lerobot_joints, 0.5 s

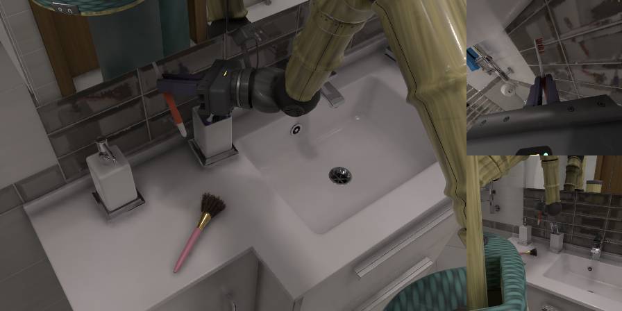R joints 54 49 1 113 -54 -71 26, 553 -368 275, 99 -4 -13, -7 -97 -22, 9. Torso joints 850. Camera 322 231 833, 12 -63 -76, -98 -19 0
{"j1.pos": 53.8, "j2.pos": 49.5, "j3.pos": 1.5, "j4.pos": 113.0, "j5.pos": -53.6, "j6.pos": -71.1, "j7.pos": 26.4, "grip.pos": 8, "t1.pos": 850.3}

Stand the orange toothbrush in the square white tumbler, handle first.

{"j1.pos": 63.6, "j2.pos": 66.7, "j3.pos": 0.1, "j4.pos": 85.3, "j5.pos": -69.7, "j6.pos": -86.5, "j7.pos": 32.7, "grip.pos": 0, "t1.pos": 850.4}
